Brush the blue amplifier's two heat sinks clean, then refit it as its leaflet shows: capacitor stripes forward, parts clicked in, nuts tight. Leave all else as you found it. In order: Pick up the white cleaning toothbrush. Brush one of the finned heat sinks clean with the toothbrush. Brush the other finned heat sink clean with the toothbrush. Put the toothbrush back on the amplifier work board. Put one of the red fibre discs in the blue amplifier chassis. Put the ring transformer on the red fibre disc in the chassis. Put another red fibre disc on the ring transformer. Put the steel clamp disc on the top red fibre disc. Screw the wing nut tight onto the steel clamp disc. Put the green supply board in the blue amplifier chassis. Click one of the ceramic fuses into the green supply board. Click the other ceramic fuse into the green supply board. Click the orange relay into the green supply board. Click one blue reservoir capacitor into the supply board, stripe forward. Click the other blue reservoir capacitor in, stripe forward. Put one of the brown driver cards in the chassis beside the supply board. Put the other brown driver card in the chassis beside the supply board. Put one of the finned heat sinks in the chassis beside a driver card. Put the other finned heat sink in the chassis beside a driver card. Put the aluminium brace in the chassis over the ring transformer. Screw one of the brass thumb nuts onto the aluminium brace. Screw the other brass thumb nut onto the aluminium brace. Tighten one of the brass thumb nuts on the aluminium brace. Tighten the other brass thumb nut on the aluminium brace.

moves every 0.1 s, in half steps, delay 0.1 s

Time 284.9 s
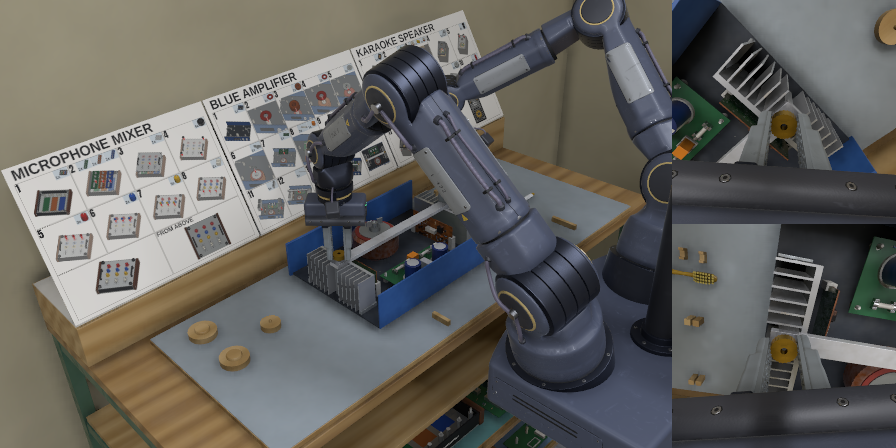C531 R551699592500600500446500416024e619603581 L493699540500600500401500512023e522594484

hold
R501498499500546500500 L501498499500546500500
R501498499500592500500 L501498499500592500500
R501498499500612500500 L501498499500612500500
R501498499501612501500 L501498499500612500500e472514480
R501498499501614501500 L503498497500614500500
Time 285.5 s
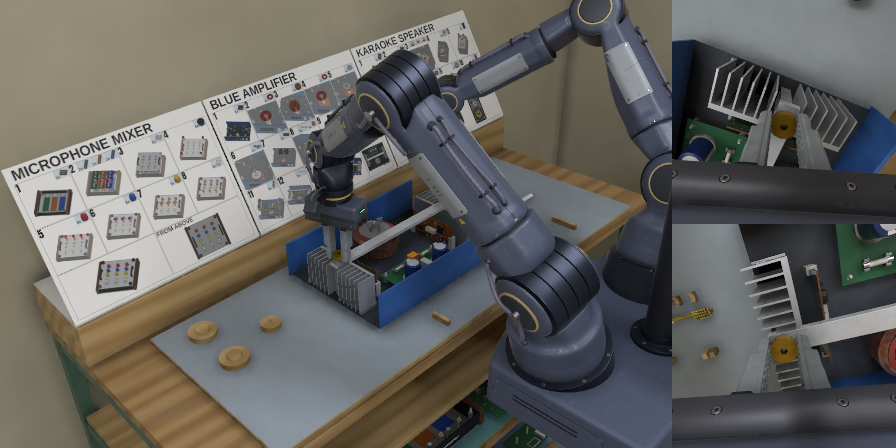C531 R551699592500600500411500455024e617600578 L493699540500600500421500561022e519595481

R501498499500616500500 L503498497500616500500
R501498499500616500500 L503498497499616499500
R503498500500612500500 L504498498499612499500
R503498500500614500500 L503498497500614500500e472520483
R503498500501614499500 L503498497499614499500
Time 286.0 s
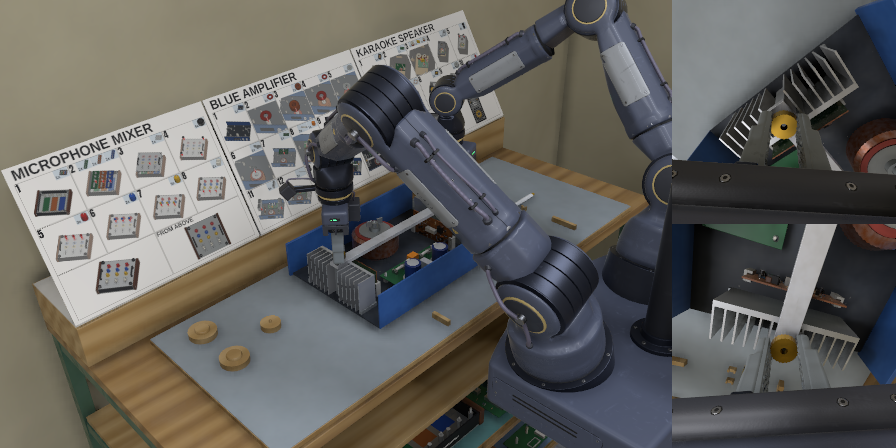C531 R551699592500600500416500555024e613596572 L493699540500600500513500599022e512598476

R503498500501616499500 L503498497499616499500
R503498500500614500500 L503498497499614499500
R503498500500614500500 L503498497499614499500
R503498500501612499500 L503498497500612500500
R503498497501616499500 L503498497500616500500e474524487
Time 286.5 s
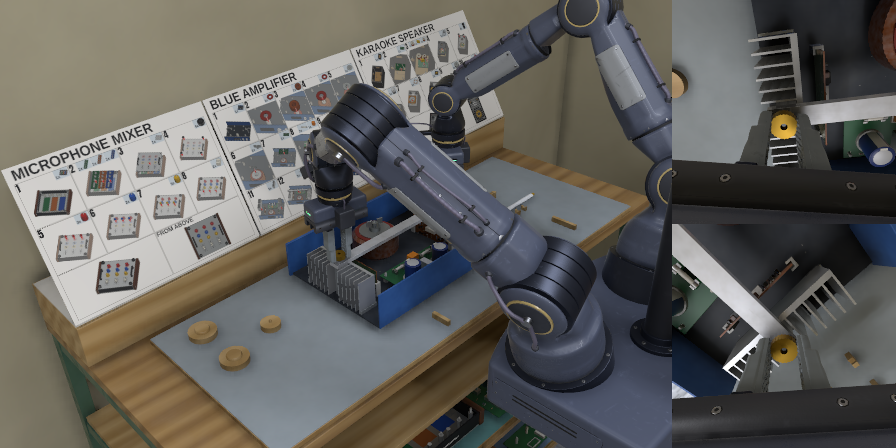C531 R551699592500600500494500600024e608594565 L493699540500600500587500549022e507603472

R503498497500616500500 L503498497499616501500
R503498497500616500500 L503498497499616501500
R503498497500614500500 L503498497500614500500
R503498497500614500500 L503498497500614500500e478528491
R503498497500612500500 L503498497499614501500
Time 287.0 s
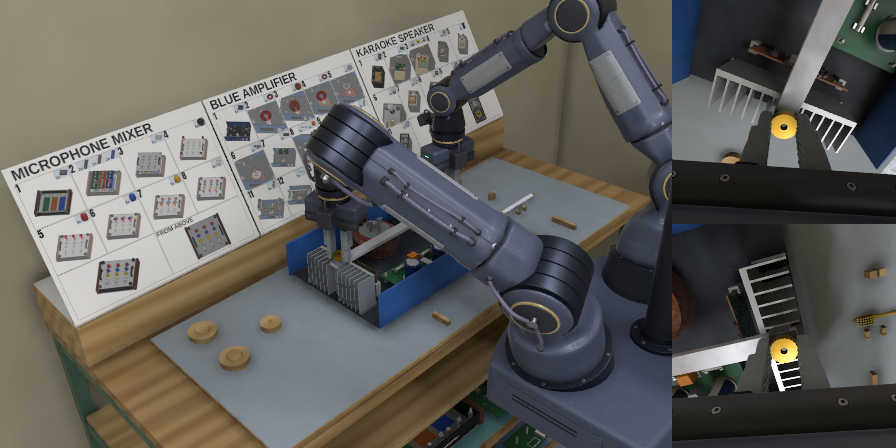C531 R551699592500600500589500545024e602592557 L493699540500600501580500440022e501608469

R503498497500612500500e466506463 L503498497499614501500
R503498497500616500500 L501498499500616500500
R501498499500614500500 L501498499500612500500
R501498499500612500500 L501498499500612500500e481528494
R501498499500612500500 L501498499500612500500
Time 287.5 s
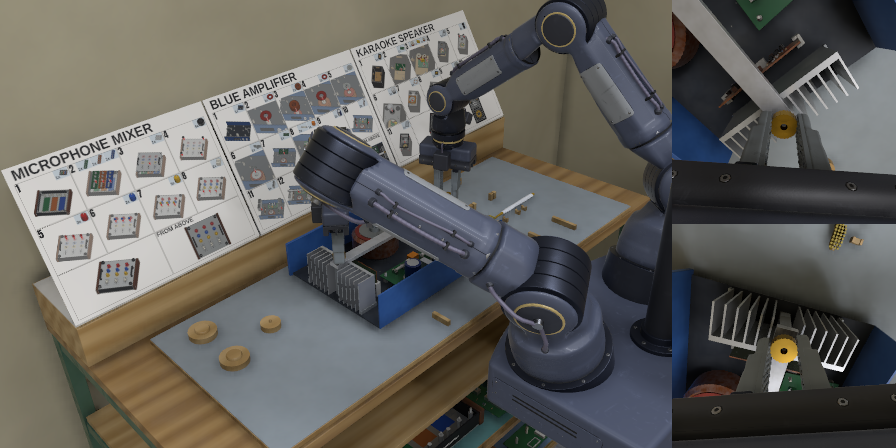C531 R551699592500600500584500445024e595593547 L493699540500600500488500401022e497614466

R500498497500604500500 L501498499500606500500
R500498497500566500500 L501498499500566500500
L501498499500526500500
R501498499500504500500
hold
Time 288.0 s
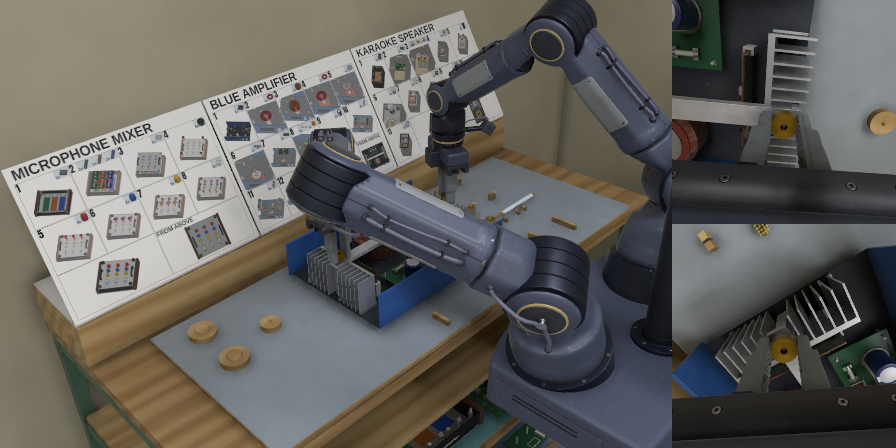C531 R551699592500600500528500404024e589595541 L493699540500600500426500432022e494618464

R501498499500500500510 L501498499500498500512
hold
hold
hold
hold
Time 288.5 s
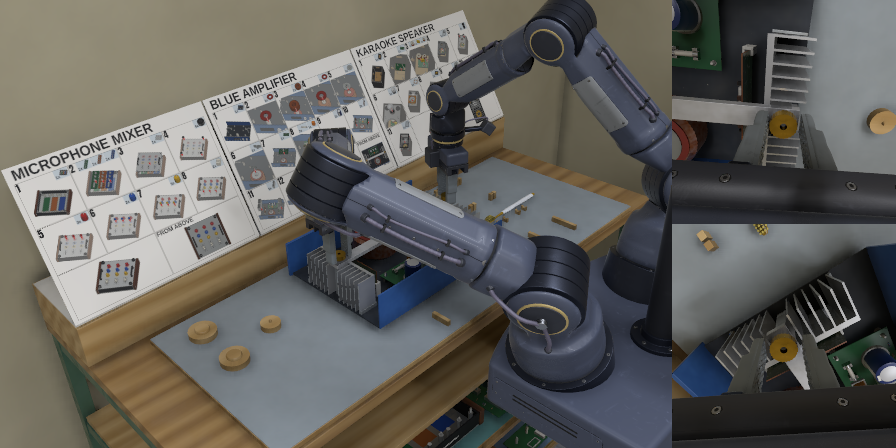C531 R551699592500600500527500404034e589595541 L493699540500600500426500433034e494618464

hold
R503500500500492500500 L503498500500494500500
R503500500500452500500 L503498500500454500500e503496506
R503498500500412500500 L503498500499412501500
R503498500500390500500 L503498500499390501500
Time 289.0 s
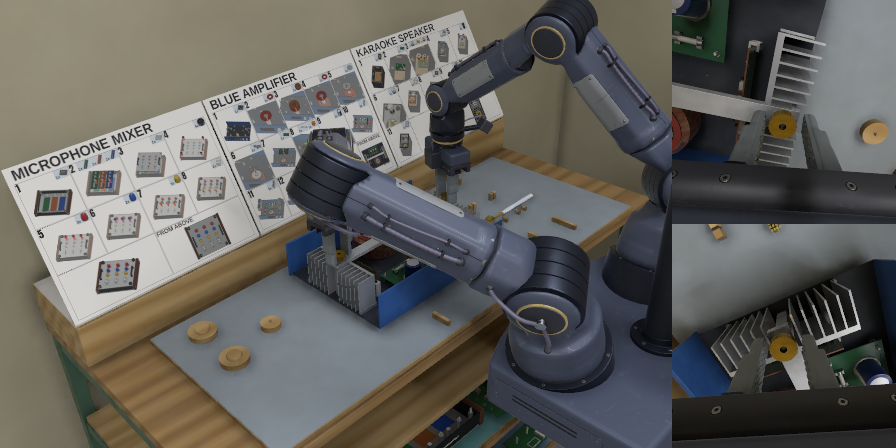C531 R551699592500600500548500412034e590594542 L493699540500600500443500418034e494618465

R503498500500386500500 L503498500501386501500e513482509
R503498500500386500500 L503498500501386501500
R501498499500386500500 L501498499500386500500
R501498499500386500500 L503498500500386500500
R503500500499386499500 L501498499500386500500
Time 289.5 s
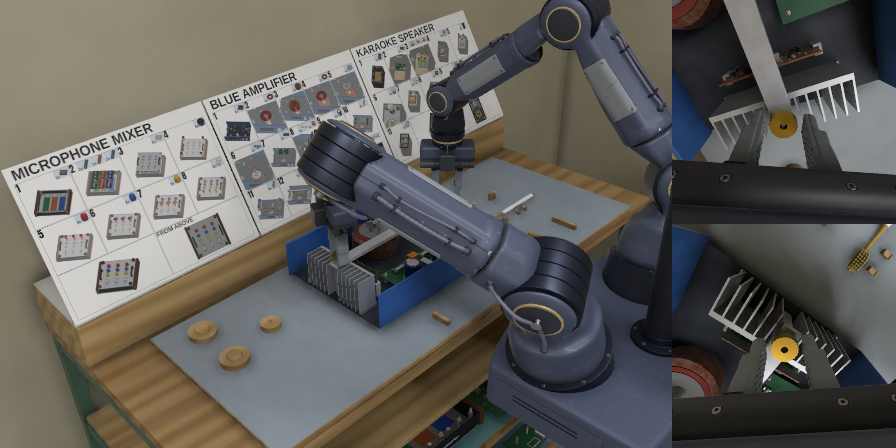C531 R551699592500600501600500497034e598592551 L493699540500600500541500409034e498611467

R503498500499386499500 L503498500500384500500e513484512
R501498499499388501500 L501498499500386500500
R501498499499388501500 L501498499500388500500
R504500498500386500500 L504498498500386500500
R503500500500386500500 L503498500500386500500
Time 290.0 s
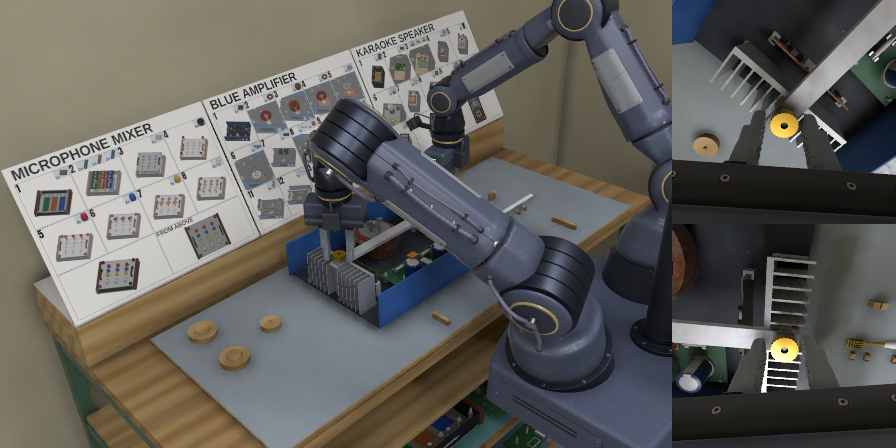C531 R551699592500600500552500585034e605593560 L493699540500600500600500491034e503606470

R501498499500388500500 L501498499500388500500e515486513
R501498499500386500500 L501498499500386500500
R501498499500384500500 L501498499499384501500
R503500500500386500500 L503498500499386501500
R503498500500386500500 L503498500501386501500
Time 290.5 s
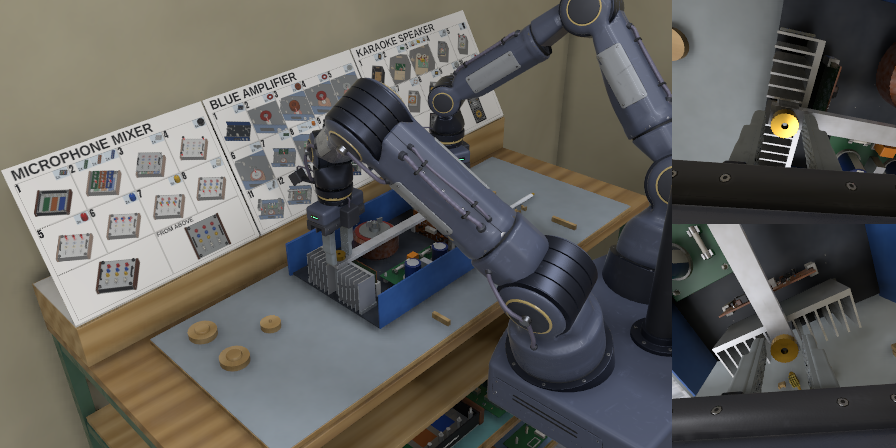C531 R551699592500600500453500588034e610595568 L493699540500600499559500581034e508601474

R503498497500386500500 L501498499501386501500e518490513
R501498499499388501500 L501498499500386500500
R501500499499386501500 L501498499500384500500
R501500499500386500500 L501498499501386501500
R501500499500384500500 L501498499501386501500
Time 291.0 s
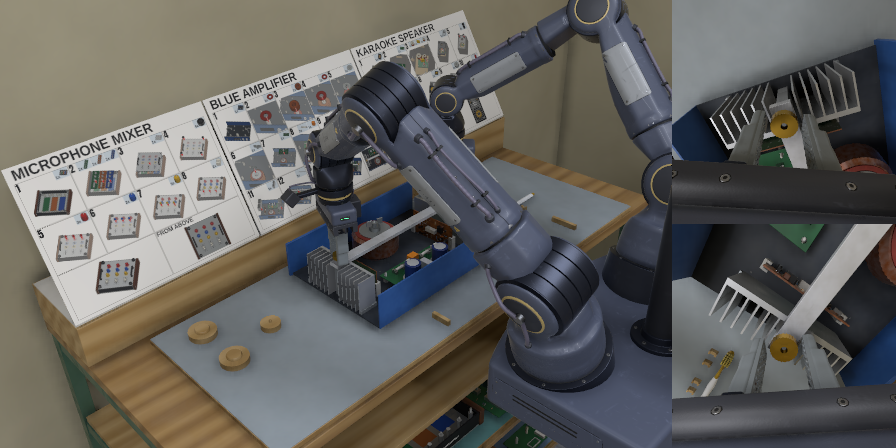C531 R551699592500600500400500504034e615599575 L493699540500600500459500591034e514597478

R501498499500386500466 L501498499500388500466
R501498499500388500500 L501498499500388500500e518494519
R501500499500394500500 L501500499500394500500
R501500499499434501500 L501500499501434501500
L501498499500474500500
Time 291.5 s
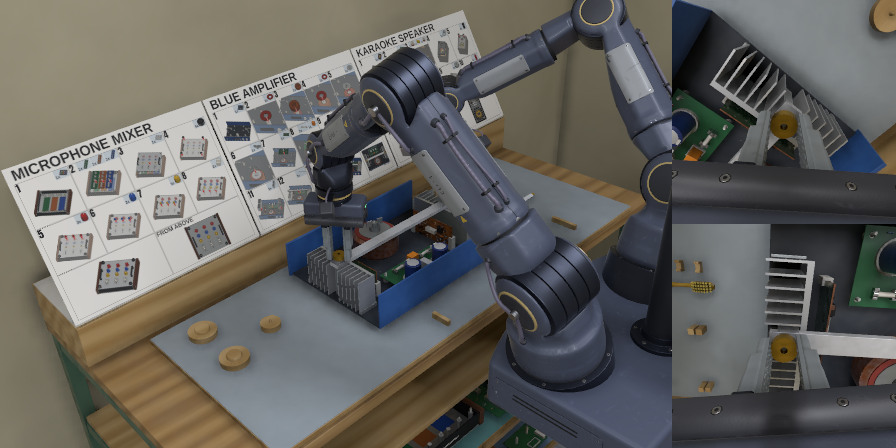C531 R551699592501600500437501423023e619603581 L493699540500600500403500523024e520594483

R501500499500496500500 L501498499500496500500
hold
hold
hold
R501500499500548500500 L501498499500546500500
R501500499500594500500 L501500499500592500500
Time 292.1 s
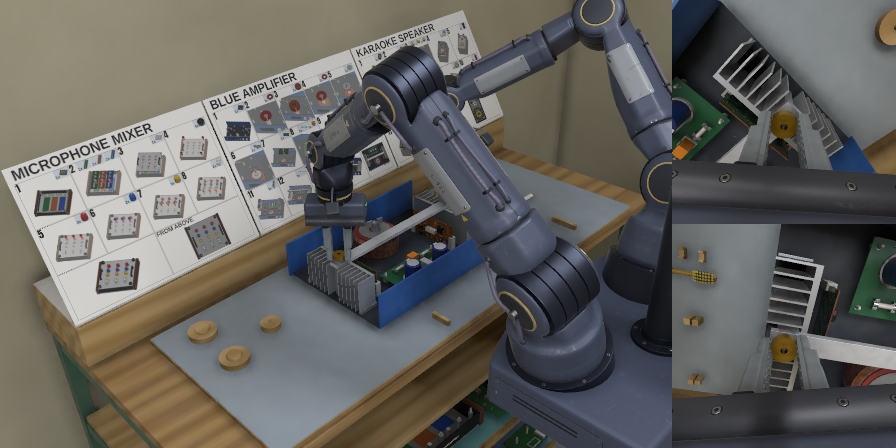C531 R551699592500600500446500416022e620604582 L493699540500600500401500512023e521594483

R501500499500614500500 L501500499500614500500
R501500499500614500500 L501500499500614500500e471514482
R501500499500614500500 L503500497500614500500
R501500499500614500500 L503500497500616500500
R501500499500612500500e479484470 L504500498500614500500
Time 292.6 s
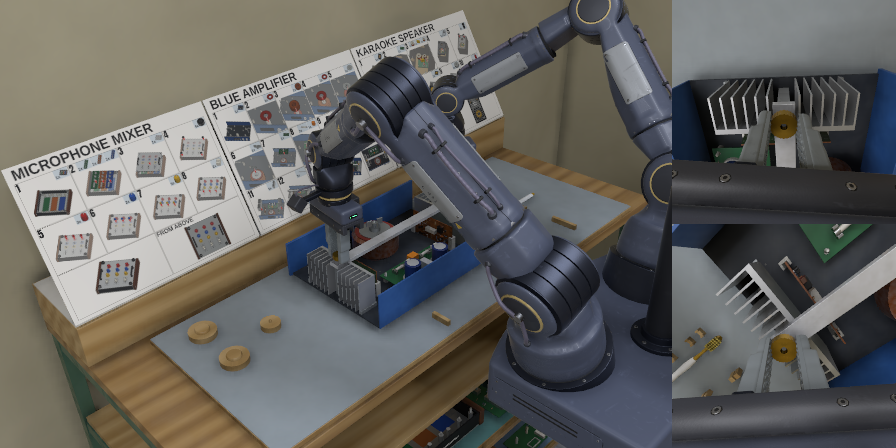C531 R551699592500600500400500496022e616599577 L493699540500600500452500588023e515596479

R501500499501616499500 L504500498500614500500
R501500499501614499500 L503500497499612499500
R501500499500612500500 L503500497499612499500e472522486
R501500499500612500500 L503500497499614499500
R501500499501612499500 L503500497500614500500
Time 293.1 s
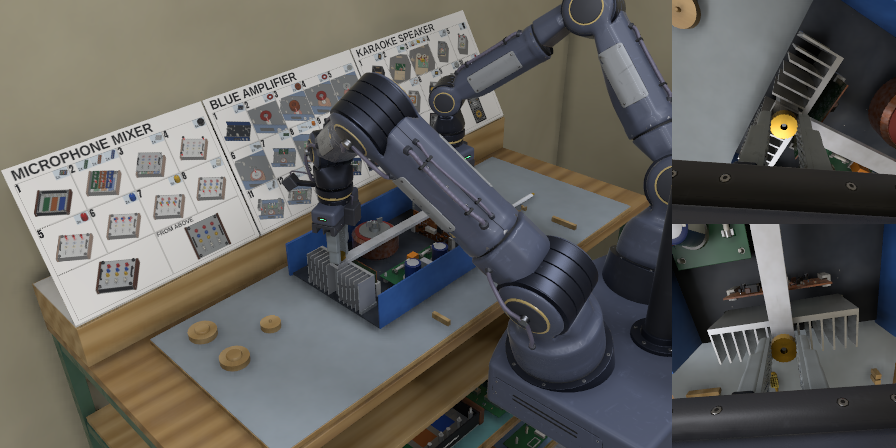C531 R551699592500600500446500584022e611595569 L493699540500600500552500586023e509600474

R501500499500614500500 L503500497500614500500
R501500499500616500500 L503500497499614499500
R501500499500614500500 L503500497497614500500e475524488
R501500499500614500500 L503500497499614501500
R501500499500616500500 L503500497500616500500
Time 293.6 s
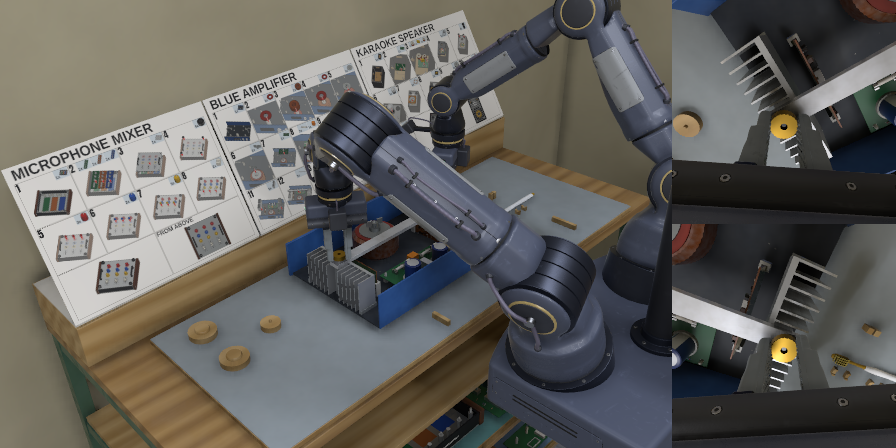C531 R551699592500600500545500589022e606593562 L493699540500600500600500499023e504605471

R501500499500616500500 L503500497500616500500
R501500499500614500500 L503500497500614500500e478526491
R501500499500612500500 L503500497500612500500
R501500499500614500500 L503500497500614500500
R501498499500612500500 L501500499499612501500
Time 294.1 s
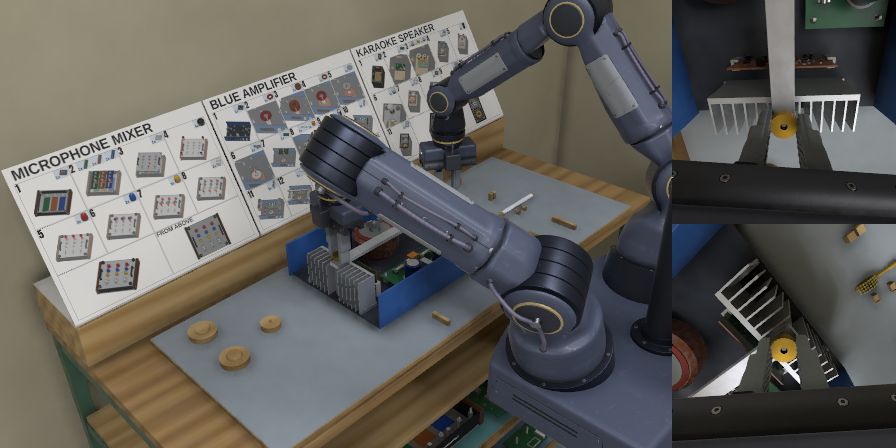C531 R551699592500600500600500505022e599592553 L493699540500600500548500413023e499611467

R501498499500612500500 L501500499499612501500e481530494
R501500499500614500500 L501500499500616500500
R501500499500612500500 L501500499499614499500
R501498499500606500500 L501500499500606500500
R501498499500566500500 L501500499500566500500
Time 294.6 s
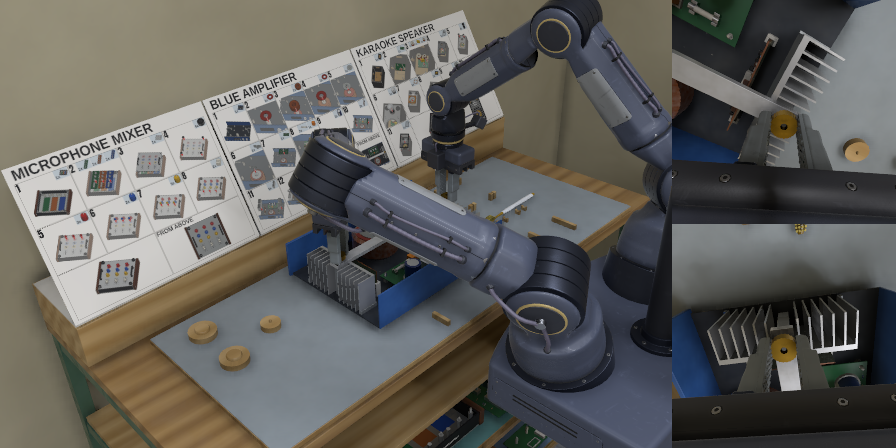C531 R551699592500600500554500416022e592593544 L493699540500600500449500414023e495617465

R501498499500526500500
L501500499500504500500
hold
hold
R501498499500500500512 L501500499500500500511
hold
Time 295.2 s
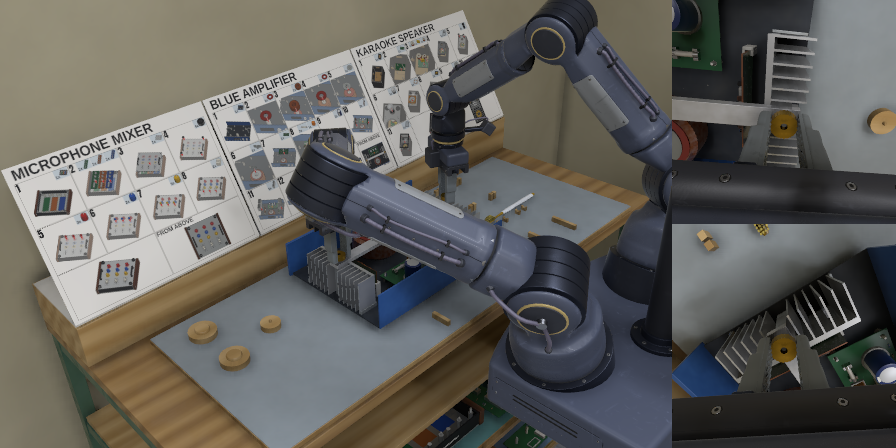C531 R551699592500600500528500404022e590594542 L493699540500600500426500433023e494618464

hold
hold
R503500500500492500500 L503498500500492500500
R503500500500454500500 L503498500500454500500e503496506
R503500500500412500500 L503496500499412501500
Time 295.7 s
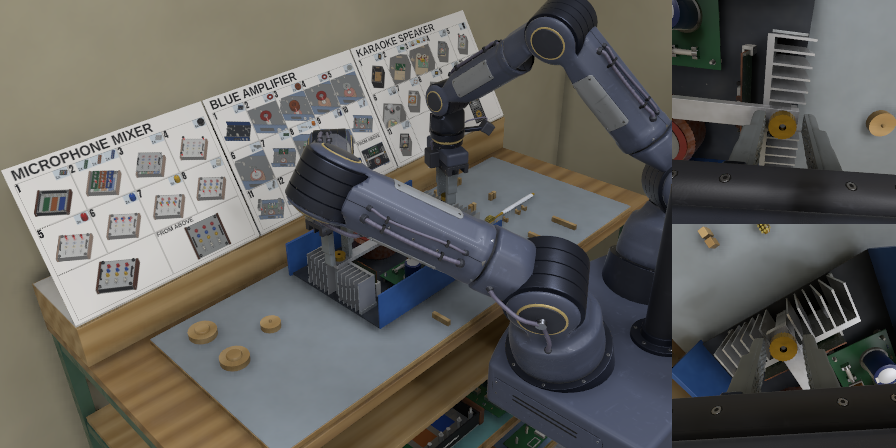C531 R551699592500600500534500406034e590594542 L493699540500600500430500428034e494618464

R503498500500392500500 L503496500499392501500
R503498500500388500500 L503496500501388501500e513480509
R503498500500388500500 L503498500501386501500
R503498500500386500500 L501498499500384500500
R503498500500386500500 L503498500500386500500
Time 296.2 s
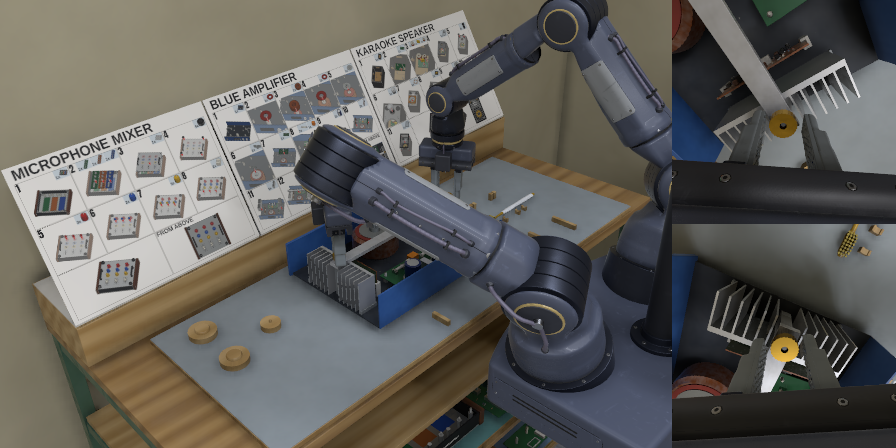C531 R551699592500600500594500466034e597592550 L493699540500600500511500401034e497613466

R501500499500386500500 L503498500500386500500e513484512
R503500497500384500500 L503498500500386500500
R504500498499384499500 L501500499500384500500
R503498500499388499500 L501498499500386500500
R501498501500388500500e517508526 L501498499500388500500e518484513
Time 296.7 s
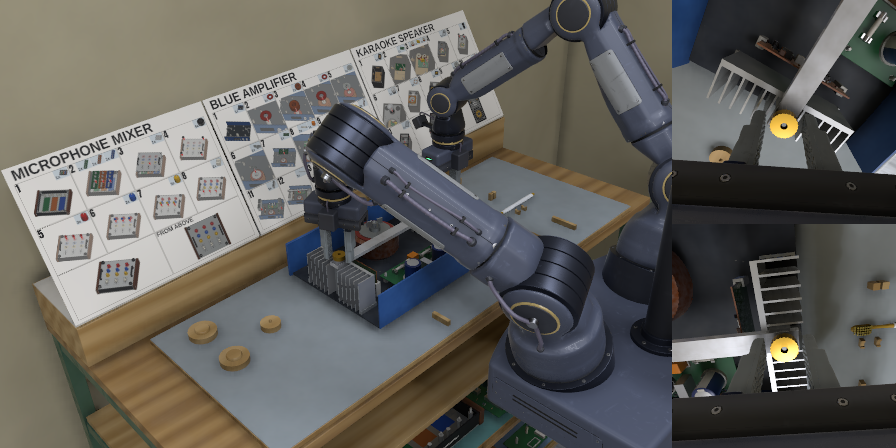C531 R551700592500600500576500565034e604592559 L493699540500600500592500461034e502607469

R501498499499384501500 L501498499500384500500
R503500497500386500500 L501498499499384501500
R503498500500388500500 L503498500499388501500e516486515
R503498500500386500500 L503498500501386501500
R501498499500384500500 L501498499501384501500
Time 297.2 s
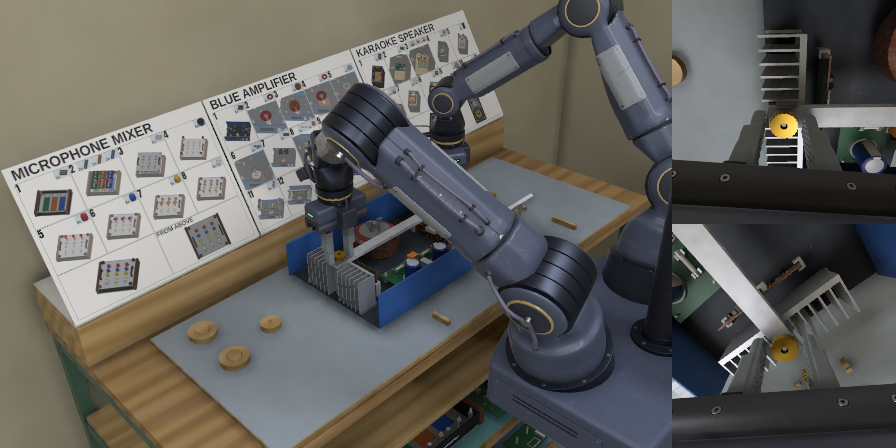C531 R551699592500600500472500596034e609594566 L493699540500600500574500567034e507602473

R501500499500386500500 L501498499500386500500
R501500499500386500500 L501498499500386500500
R501500499499386501500 L501498499500384500500
R501498499499384501500 L503498500500384500500e518490516
R503498500500386500500 L501498499501386501500
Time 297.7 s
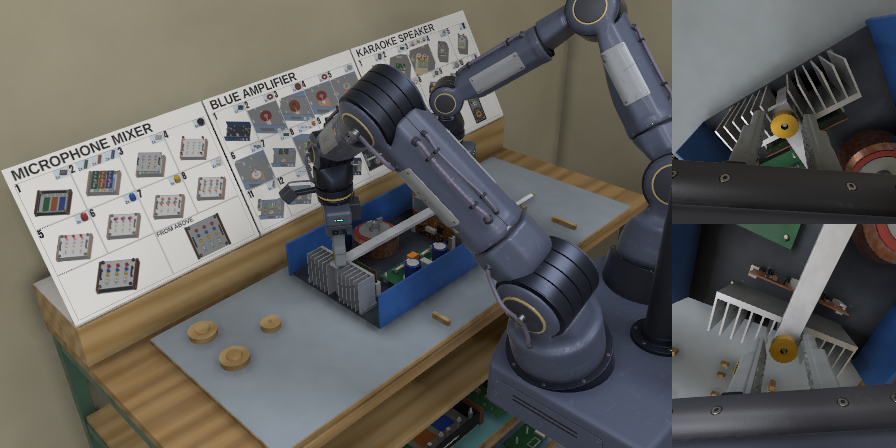C531 R551699592500600500403500525034e614598574 L493699540500600500479500598034e513598477

R501498499500386500500 L501500499501386501500
R501500499500388500466 L501498499500388500466
R501500499500386500500 L501498499500388500500
R501500499500394500500 L501498499500396500500
R501498499500432500500 L503498497500432500500e509498511
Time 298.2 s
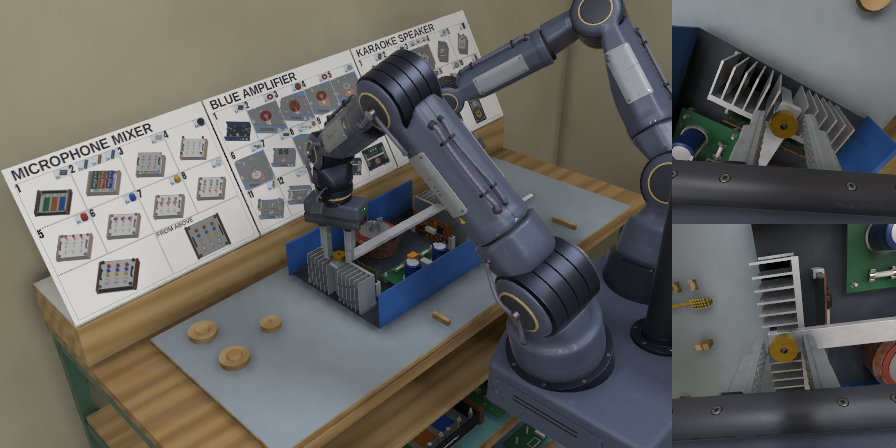C531 R551699592500600500430500429034e618602580 L493699540500600500405500532034e519595482

R501498499499474501500 L501498499500474500500
hold
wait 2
L501500499500500500500
hold
hold
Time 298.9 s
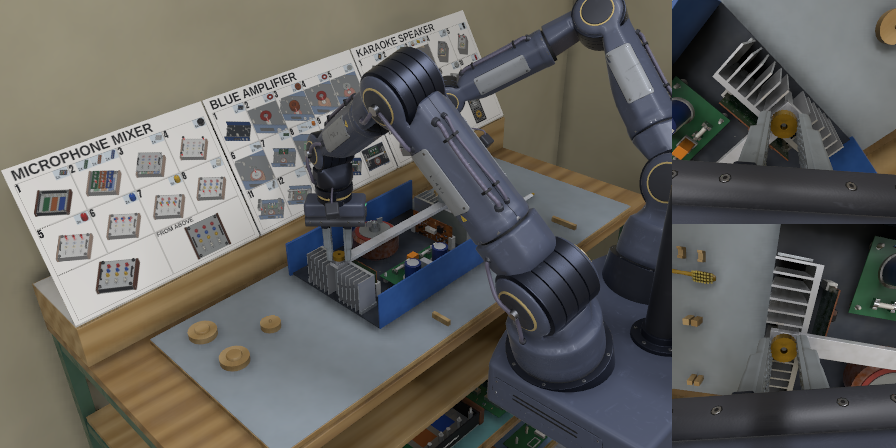C531 R551699592500600500446500416022e620604582 L493699540500600500401500512024e521594483

R501498499500546500500 L501500499500546500500
R501498499500594500500 L501500499500592500500
R501498499500614500500 L503500497500612500500
R501498499501616499500 L503500497500616500500
R501498499501614499500 L503500497500616500500e471516482
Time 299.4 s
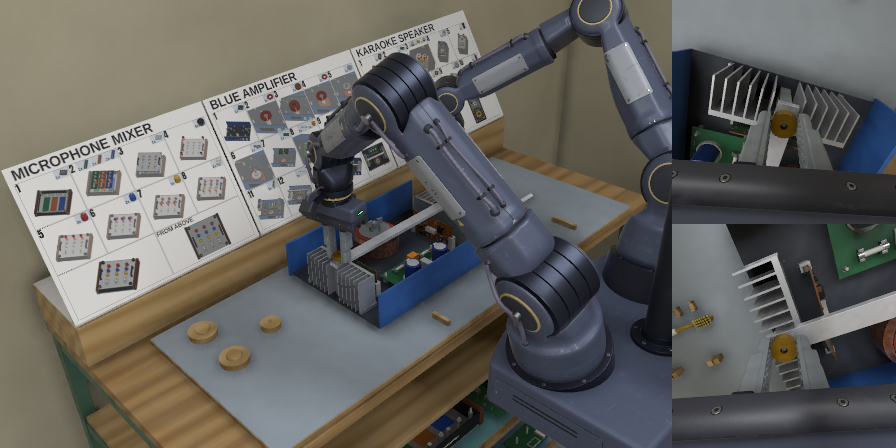C531 R551699592500600499406500465022e618601579 L493699540500600500427500568024e518595481

R501498499501614499500 L503500497500614500500
R501498499501614499500 L503500497500614500500
R501498499500614500500 L503500497500614500500
R501498499500614500500 L503500497499614499500
R501498499500616500500 L503500497499616499500e472522486
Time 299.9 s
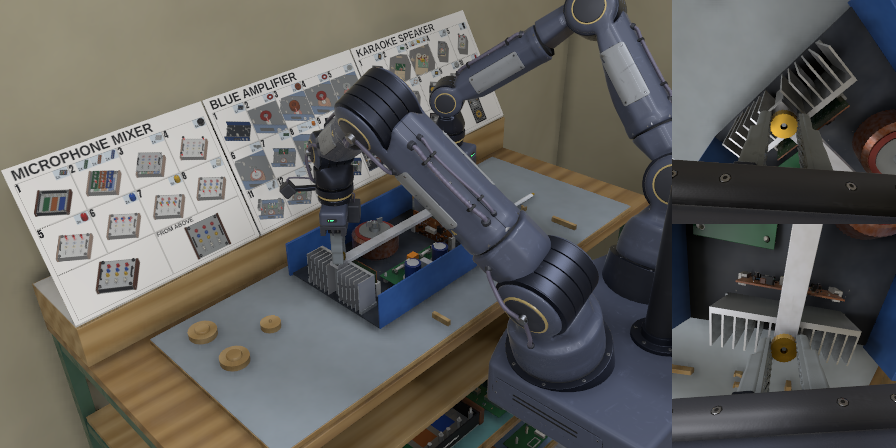C531 R551700592500600500423500564022e613597573 L493699540499600500523500597024e512598476

R501498499500614500500 L503500497499614499500
R501498499500614500500 L503500497499616499500
R501498499500612500500 L503500497499612499500
R501498499500616500500e471494466 L503500497500616500500e475524488
R501498499500616500500 L503500497500614500500
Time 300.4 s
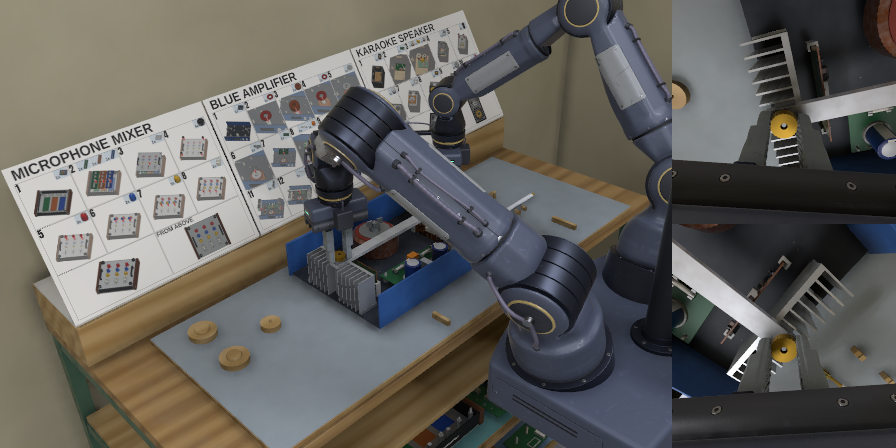C531 R551700592500600500505500600022e609594566 L493699540500600500592500539024e506603472

R501498499500612500500 L503500497500612500500
R501498499500612500500 L503500497499612499500
R501498499500614500500 L503500497500614500500e477528490
R501498499500614500500 L503500497500616500500
R501498499500612500500 L503500497500614500500
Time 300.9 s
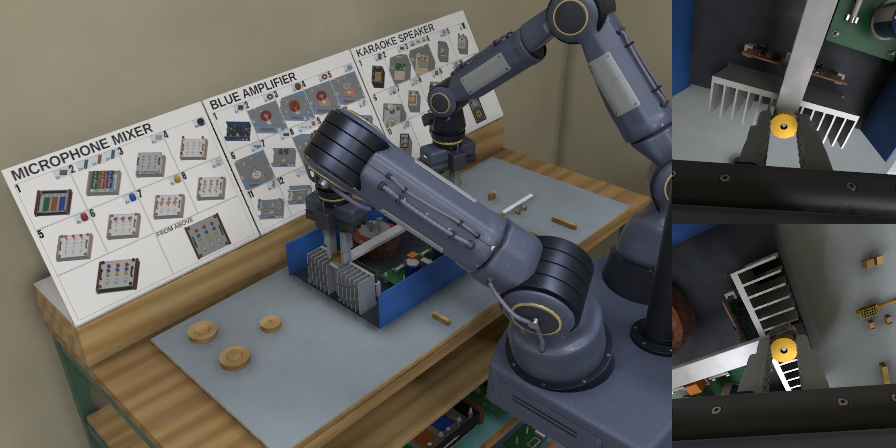C531 R551700592500600500589500545022e602592557 L493699540500600500580500440024e501609468

R501498499500616500500 L503500497499616501500
R501498499499612499500 L501500499499612501500e480528493
R501498499499614499500 L501500499500614500500
R501498499500614500500 L501500499499614499500
R501498499501612499500 L501500499499612499500
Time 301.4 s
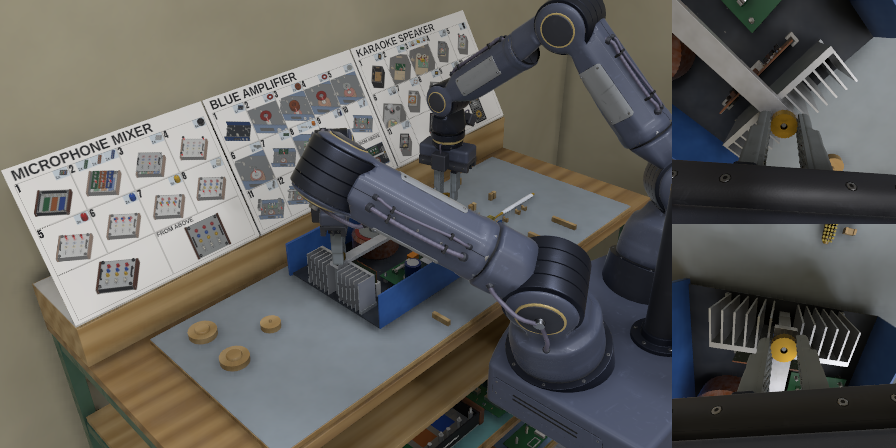C531 R551700592500600500578500438022e595593548 L493699540500600500479500402024e496615466

R501498499501608499500 L501500499500608500500
R501498499500568500500 L501500499500568500500e489520498
L501500499500526500500
hold
R501498499500500500500
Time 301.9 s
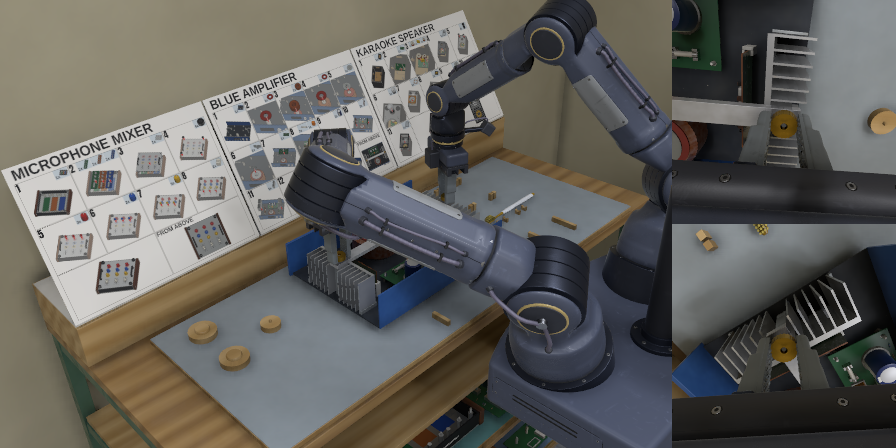C531 R551700592500600500527500404022e590594542 L493699540500600500426500433024e493619464

hold
hold
R501498499500500500512 L501500499500500500510
hold
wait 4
R503498500500492500500 L503498500500492500500
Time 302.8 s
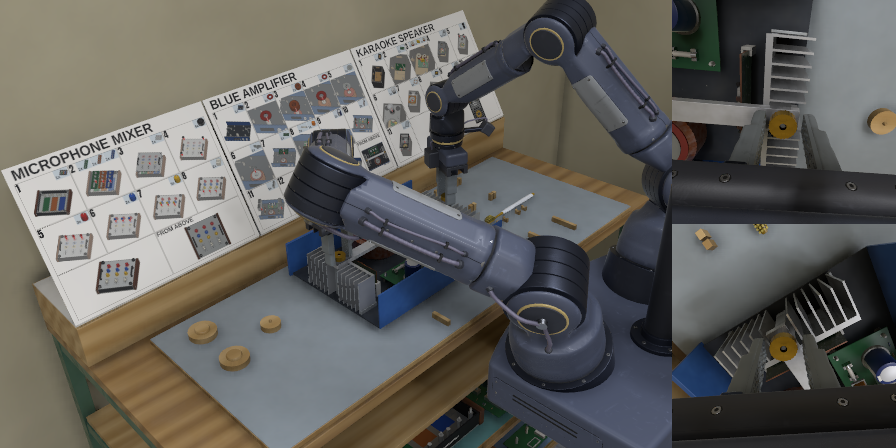C531 R551700592500600500527500404034e590595542 L493700540500600500426500433034e493619464

R503500500500452500500 L503498500500452500500
R503500500500412500500 L503496500499410501500
R506498500500392500500 L503496500499392501500e513480509
R504498501500386500500 L503498500501388501500
R503498500499386501500 L504498498501386501500
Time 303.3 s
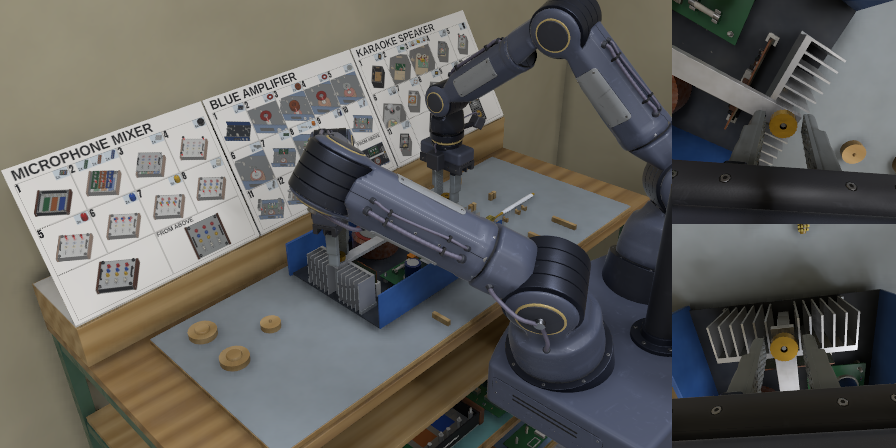C531 R551700592500600500573500431034e594593546 L493699540500600499471499404034e495616466

R501498499499388501500 L503498500500388500500
R503498500500388500500 L503498500500388500500e513484512
R501500499500386500500 L501498499500386500500
R501498499500386500500 L501498499500386500500
R503498500500388500500 L503498500500386500500
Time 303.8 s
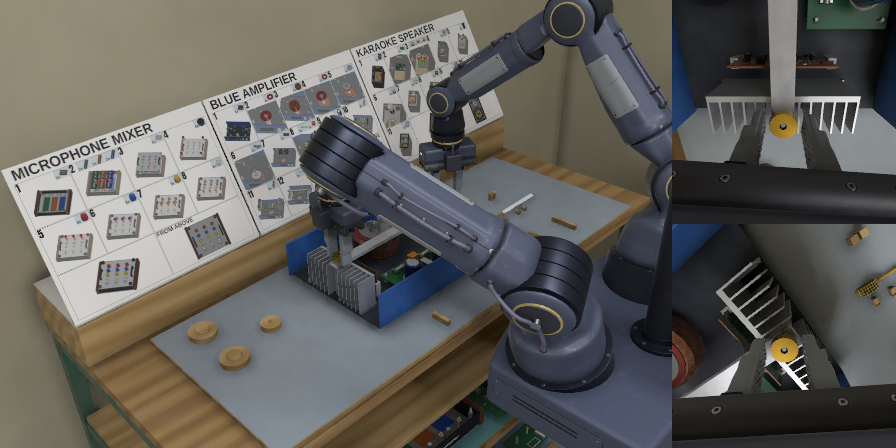C531 R551700592500600500598500519034e601592556 L493700540500600500560500420034e500610468

R503500500500388500500 L503498500500386500500e515482513
R503500500500386500500 L503498500500386500500
R501498499500386500500 L501498499500386500500
R501498499500386500500 L501498499499386501500
R501498499500388500500 L501498499499386501500e518486513
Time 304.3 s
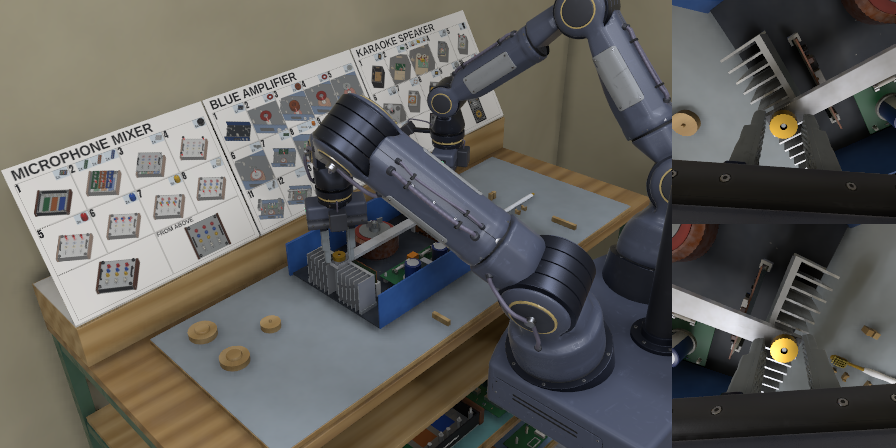C531 R551700592500600500523500597034e607594564 L493700540500600500598500522034e505604471

R501500499500386500500 L503498500500384500500
R501500499500386500500 L501498499501388501500
R503498500500386500500 L501498499501388501500
R504498498500386500500 L501498499500386500500
R503498497500388500500e512514522 L501498499500386500500e518490516
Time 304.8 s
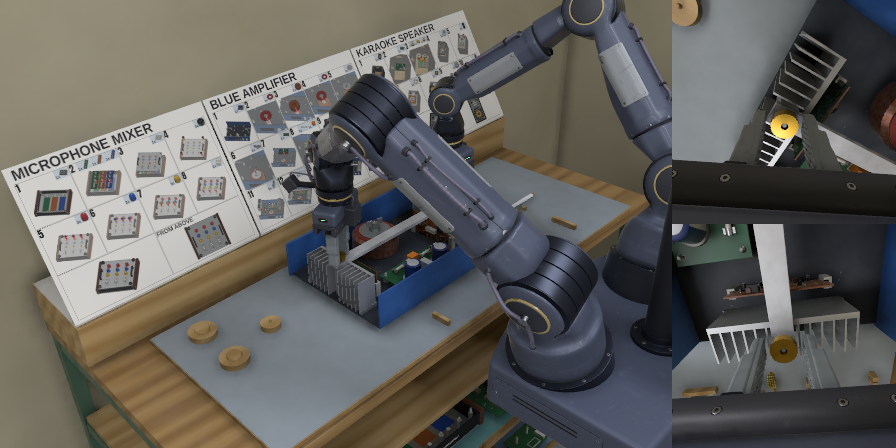C531 R551700592500600500435500576034e613597572 L493700540500600500541500591034e510599475

R501500499499386501500 L501498499500386500500
R500500500499386501500 L501500499500386500500
R501498499500388500500 L503498500501388501500
R501498499500386500466 L503498500501386501466
R503500497500386500500 L501498499500386500500e521492519
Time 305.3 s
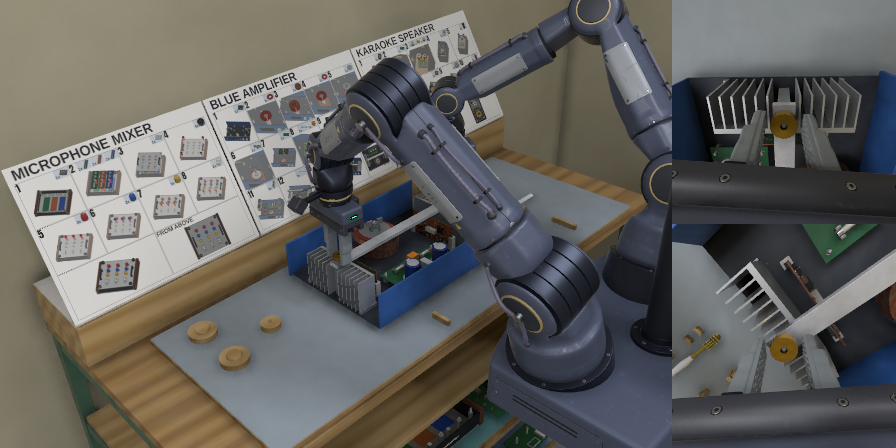C531 R551700592500600500404500473034e617600578 L493700540500600500433500575034e516596480

R501500499500392500500 L501498499500392500500
R501498499500432500500 L500498497500432500500
R501498499500474500500
R501498499500496500500 L503498497500496500500
hold
